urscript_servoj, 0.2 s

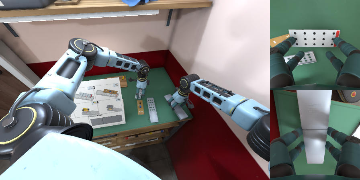R joints 83 2 -107 54 94 -71 -90, 545 -10 61, 0 0 -100, -79 61 0, 42, tips 18 -29 131, 19 29 131, -19 29 131, -19 -29 131. L joints 95 38 -124 80 -78 59 56, 528 234 55, -1 -4 -100, 95 32 -2, 79, tips 19 46 131, 19 -49 131, -19 -33 131, -19 34 131. Torso joints 733. Base. Head 31 50. Camera 121 41 628, 54 33 -77, 52 -85 0
servoj([1.4430, 0.0432, -1.8726, 0.9454, 1.6427, -1.2471, -1.5717]) # right
rq_move(159) # right
set_thumb([0.018, -0.029, 0.131]) # right
set_index([0.019, 0.029, 0.131]) # right
set_middle([-0.019, 0.029, 0.131]) # right
set_ring([-0.019, -0.029, 0.131]) # right
servoj([1.6496, 0.6603, -2.1608, 1.4010, -1.3617, 1.0357, 0.9793]) # left
rq_move(75) # left
set_thumb([0.019, 0.046, 0.131]) # left
set_index([0.019, -0.049, 0.131]) # left
set_middle([-0.019, -0.033, 0.131]) # left
set_ring([-0.019, 0.034, 0.131]) # left
set_torso([0.733])
set_base([0.000, 0.000, 0.0000])
set_head([0.5475, 0.8805])

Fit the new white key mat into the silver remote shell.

servoj([1.4438, 0.0431, -1.8724, 0.9460, 1.6429, -1.2484, -1.5711]) # right
rq_move(194) # right
set_thumb([0.018, -0.002, 0.122]) # right
set_index([0.018, -0.014, 0.109]) # right
set_middle([-0.019, -0.016, 0.106]) # right
set_ring([-0.020, 0.015, 0.106]) # right
servoj([1.6506, 0.6019, -2.1590, 1.4143, -1.3684, 1.0367, 1.1222]) # left
rq_move(110) # left
set_thumb([0.019, 0.038, 0.131]) # left
set_index([0.019, -0.035, 0.131]) # left
set_middle([-0.019, -0.034, 0.131]) # left
set_ring([-0.019, 0.033, 0.131]) # left
set_base([0.000, 0.000, -0.0004])
